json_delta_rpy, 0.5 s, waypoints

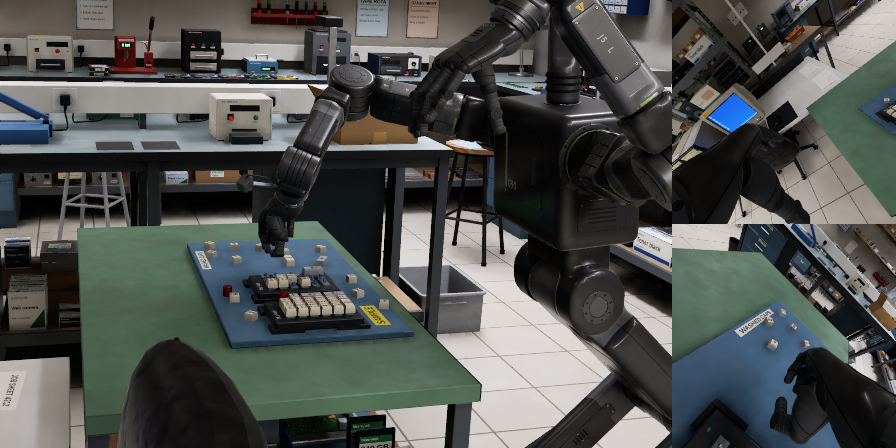R 526 -200 47, -1 5 -100, 14 -99 -5, 11, tips 18 29 106, 17 66 108, 6 43 74, -10 40 66, -22 39 60. L 419 442 413, 0 0 -100, -100 0 0, 96, tips 15 12 123, 21 -106 124, 4 -106 125, -13 -107 122, -28 -104 102. Base. Camera 909 1575 589, -27 -93 -25, -96 27 4

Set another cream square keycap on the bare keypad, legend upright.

{"right": {"position": {"x": 54.3, "y": -82.7, "z": -19.0}, "rotation": {"roll": -2.4, "pitch": -0.5, "yaw": 6.5}, "grip": 0.12, "thumb": {"thumb_x": 0.0, "thumb_y": -0.5, "thumb_z": 0.2}, "middle": {"middle_x": 0.0, "middle_y": 0.1, "middle_z": 0.5}, "ring": {"ring_x": -0.1, "ring_y": 0.1, "ring_z": 0.3}, "little": {"little_x": 0.2, "little_y": 0.0, "little_z": 0.2}}, "left": {"position": {"x": 0.6, "y": 1.0, "z": -0.9}}, "base": {"forward": 0.2, "left": 0.1, "turn_left": 0.0}}
